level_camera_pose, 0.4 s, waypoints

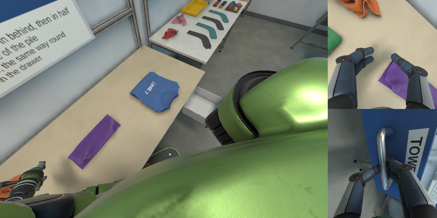R 484 890 398, -74 50 45, -42 -87 27, 0, tips 0 -1 141, 12 -1 144, -12 -1 144. L -610 628 -44, -56 82 10, 0 -12 99, 38, tips 0 28 145, 12 -27 146, -12 -27 146. Base. Head -26 63. Camera 1580, 0 89 45, 100 0 0
R621722349426550545458413527000t500500500i500500500m500500500 L348657239444582510500488599038t500500500i500500500m500500500 B500500500 E500500

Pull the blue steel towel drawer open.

R622722349427550546457413526015t500479504i500520503m500519504
